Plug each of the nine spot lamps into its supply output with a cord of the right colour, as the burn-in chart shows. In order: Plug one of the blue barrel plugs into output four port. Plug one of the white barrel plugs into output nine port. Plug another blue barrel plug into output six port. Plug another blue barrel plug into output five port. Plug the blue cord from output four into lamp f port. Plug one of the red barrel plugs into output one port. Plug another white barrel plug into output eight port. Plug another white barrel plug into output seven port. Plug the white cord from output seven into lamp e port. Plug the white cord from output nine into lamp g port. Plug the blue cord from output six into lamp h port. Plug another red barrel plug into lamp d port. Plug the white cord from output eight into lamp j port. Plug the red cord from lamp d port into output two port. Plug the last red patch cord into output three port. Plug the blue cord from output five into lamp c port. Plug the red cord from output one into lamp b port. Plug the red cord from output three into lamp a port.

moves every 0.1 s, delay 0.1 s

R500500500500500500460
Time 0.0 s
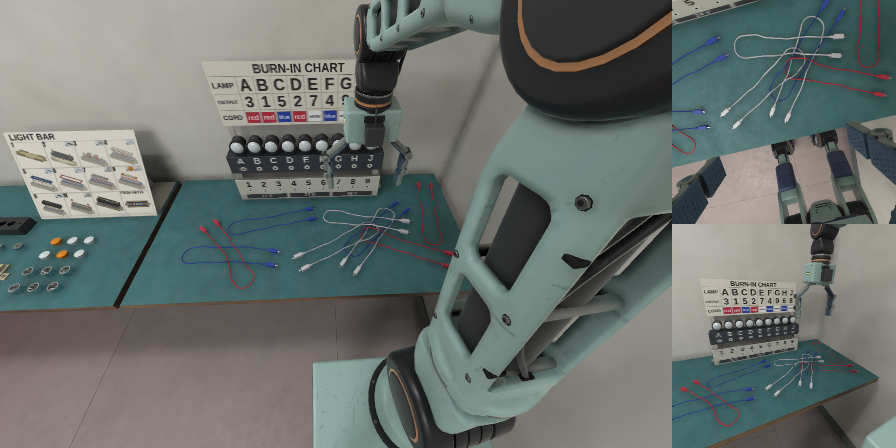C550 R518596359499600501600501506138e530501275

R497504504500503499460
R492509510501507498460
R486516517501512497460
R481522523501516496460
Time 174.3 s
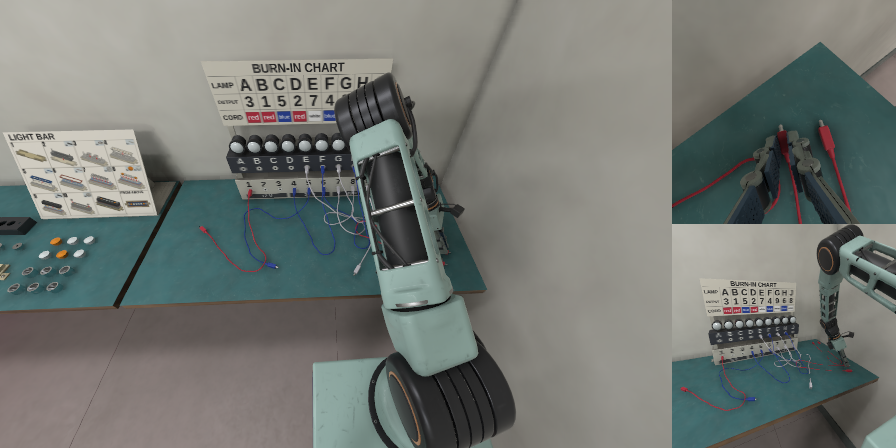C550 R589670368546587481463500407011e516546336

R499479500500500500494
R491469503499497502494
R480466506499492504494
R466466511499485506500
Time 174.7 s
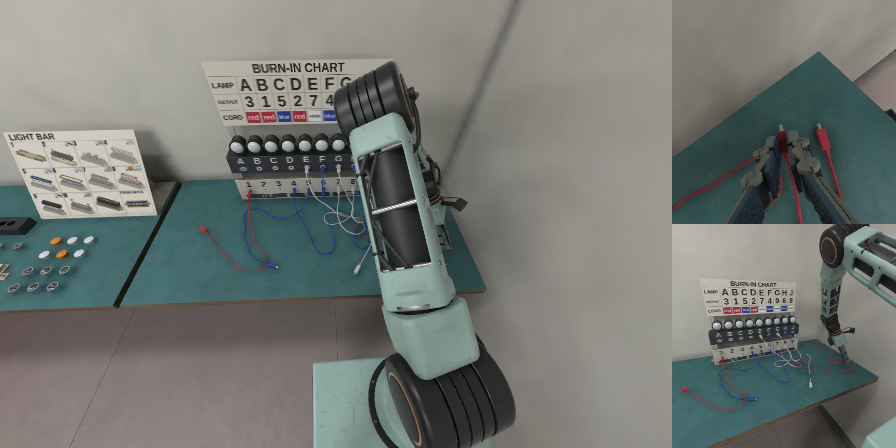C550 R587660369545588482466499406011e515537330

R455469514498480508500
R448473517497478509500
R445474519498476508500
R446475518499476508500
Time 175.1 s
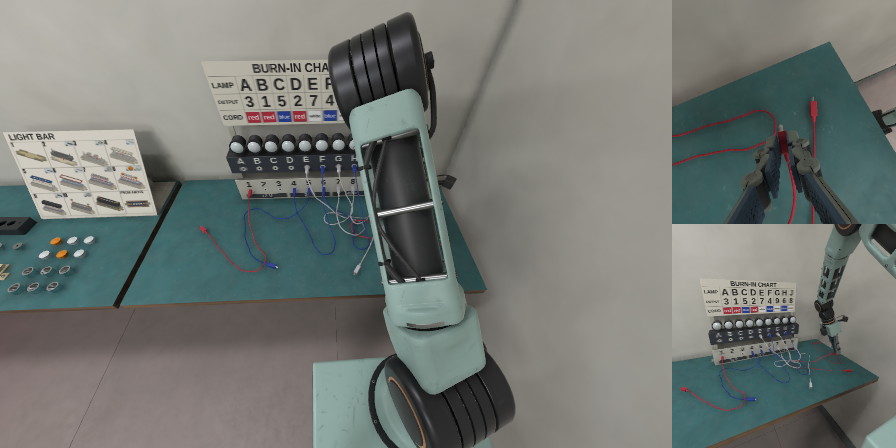C550 R570648374539592492492495400010e514527320

R445476517500475507500
R445476518500475506500
R445476518501475505500
R444478518501474505500
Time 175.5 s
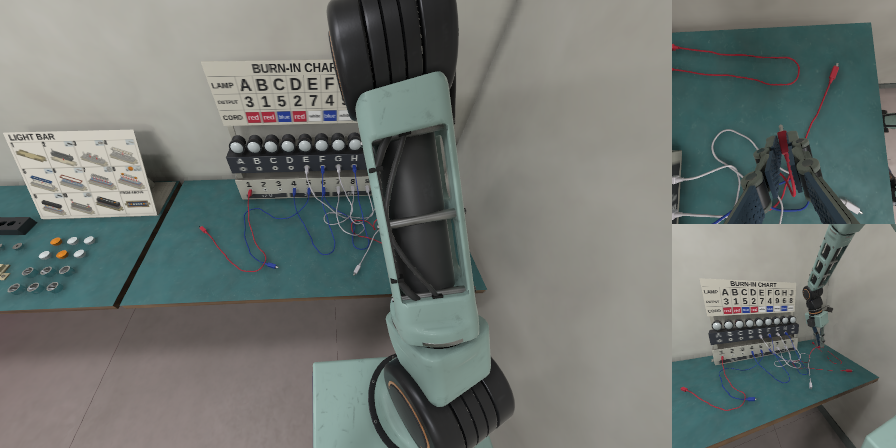C550 R543636383530595506534496406010e513517307

R443482518502473504500
R442488519503473503500
R440493520504473502500
R439497520505472501500
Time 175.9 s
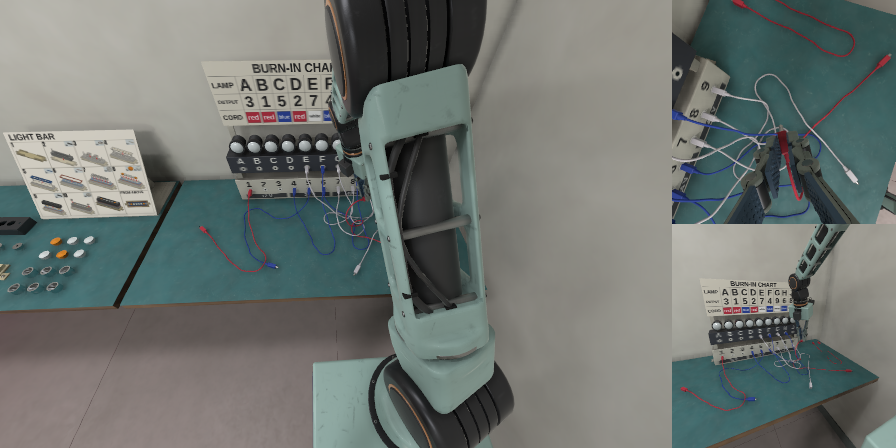C550 R518629391520596520568501427010e511515303

R439500519506472501500
R439500519507472500500
R440500519507472498500
R440500519508473497500
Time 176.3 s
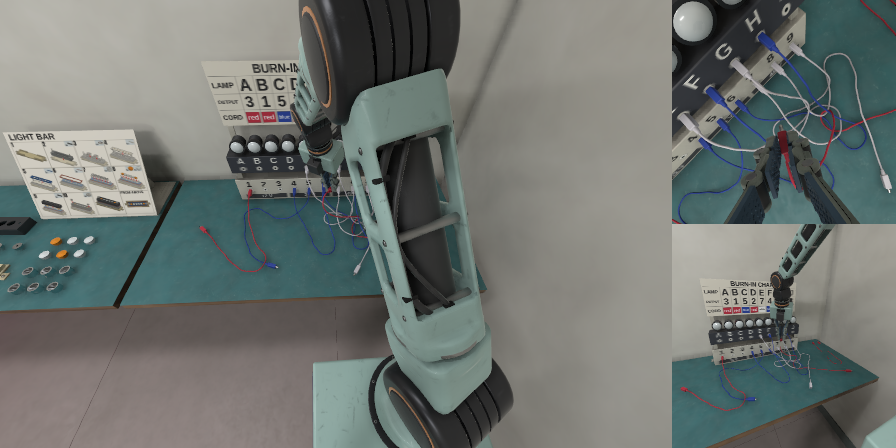C550 R492628399510593535592505461010e506517305

R444501519508475497500
R453503520507479497500
R462505523507483497500
R474507525505489498500
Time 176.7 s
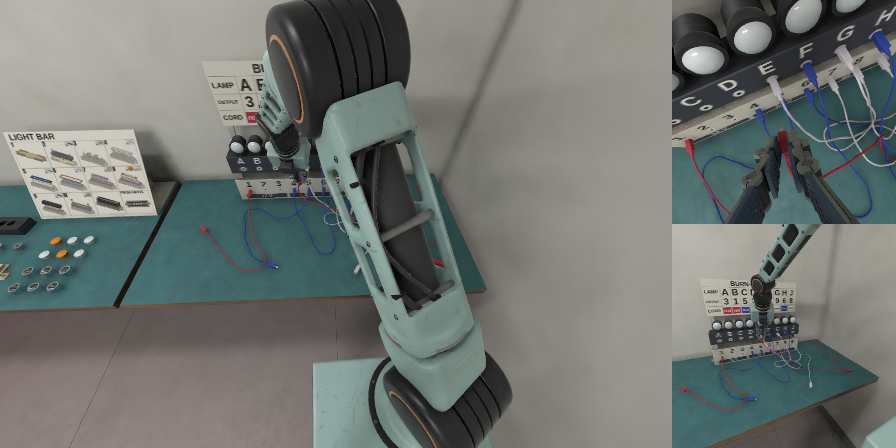C550 R469629408501589546600501495011e499523309

R484508525503494499500
R494508522
R499507517
R501503509
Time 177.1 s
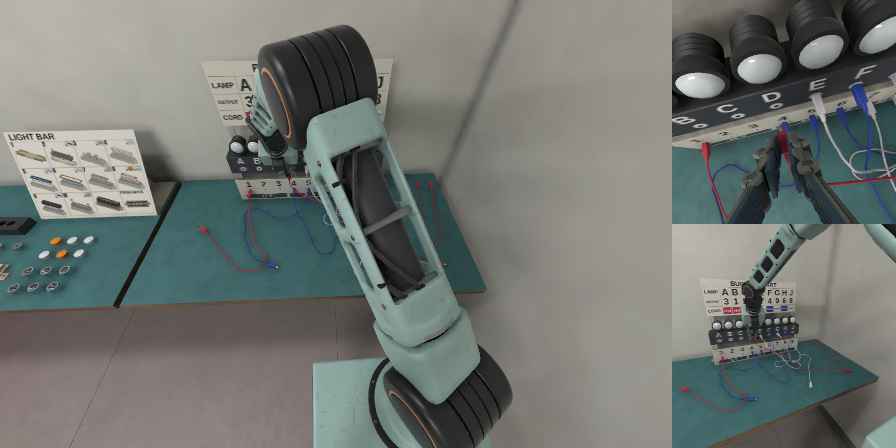C550 R463633418499587549600499503010e497529315

R500500503
R500500500
hold
hold
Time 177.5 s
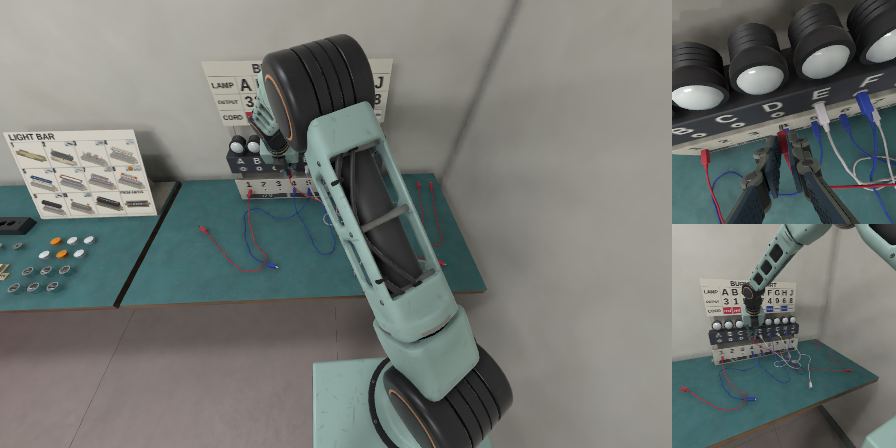C550 R463633419499587550600500503010e497530316

hold
R500500501500499500500
R499500503
R499501505
R499501505501500501500
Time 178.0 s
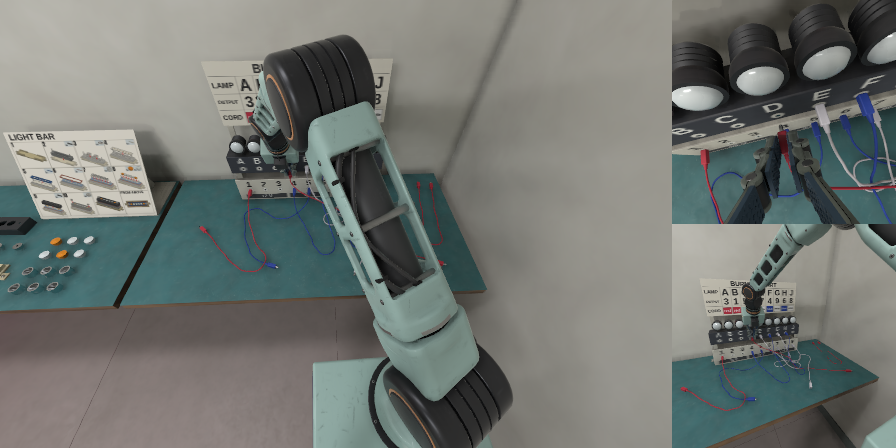C550 R463633420498587550600500504010e497531317

R500500505
R500499505
R500500505
R500501505
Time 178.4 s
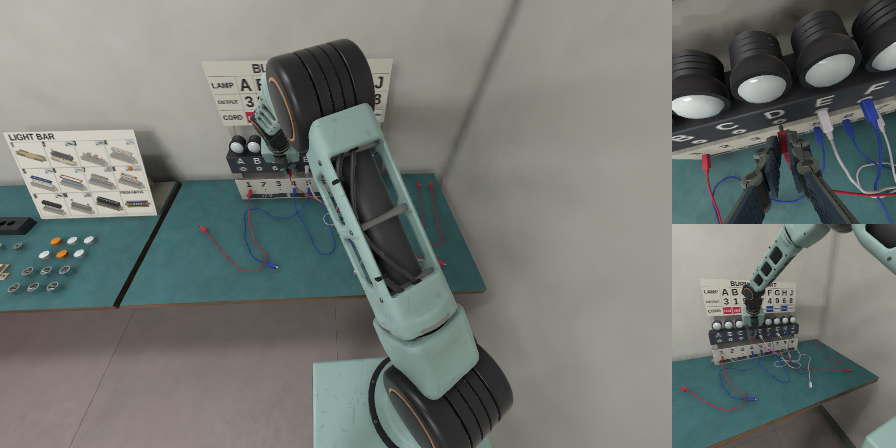C550 R463633422497586550600500504010e498531318

R500500505
R499499505
R499500506
R499500507
